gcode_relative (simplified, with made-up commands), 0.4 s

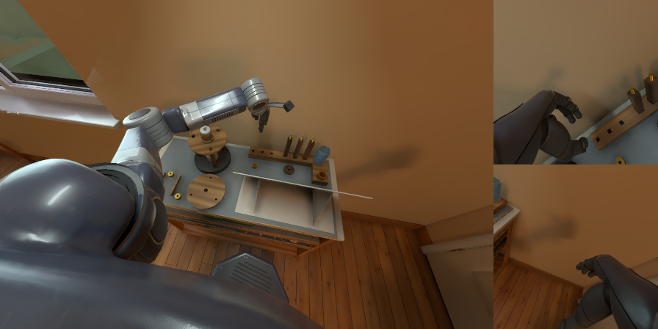R 392 -572 301, 0 0 -100, 100 0 0, 96, tips 15 -12 123, 21 106 124, 4 106 125, -13 107 122, -28 104 102. L 615 176 248, 0 0 -100, -99 -15 1, 32, tips 15 -23 124, 24 -71 125, 6 -70 125, -10 -40 66, -22 -39 59. Base. Head 23 55. Camera 100 27 724, 53 23 -82, 39 -92 0

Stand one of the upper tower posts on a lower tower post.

T1 G91 G1 X0.0 Y-0.4 Z-0.2
T2 G91 G1 X37.5 Y-83.9 Z-6.4 A-0.1 B-0.1 C2.3 S31.9
